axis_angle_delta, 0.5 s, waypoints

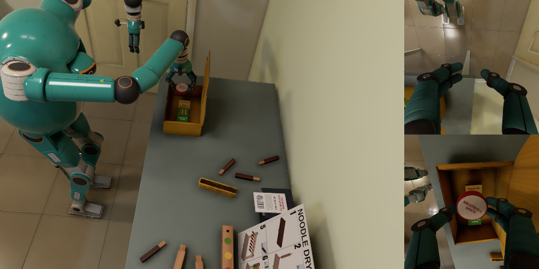R 532 47 975, 9 -1 -100, 100 3 9, 50, tips 0 -34 145, 12 33 147, -12 33 147. L 304 250 1002, 0 1 -100, -1 100 1, 33, tips 0 25 145, 12 -24 146, -12 -25 146. Base. Camera 580 -1001 1956, 4 63 -77, 99 5 10

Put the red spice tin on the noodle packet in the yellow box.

right position: 1.7 -0.1 -5.5; rotation: -0.86 0.50 -0.08 4.8; gripper: 3.6; thumb: 0.0 0.9 -0.2; index: 0.0 -0.8 -0.1; middle: 0.0 -0.6 -0.2
left position: 0.0 0.0 0.0; gripper: 3.3; thumb: 0.0 0.0 0.0; index: 0.0 0.0 0.0; middle: 0.0 0.1 0.0
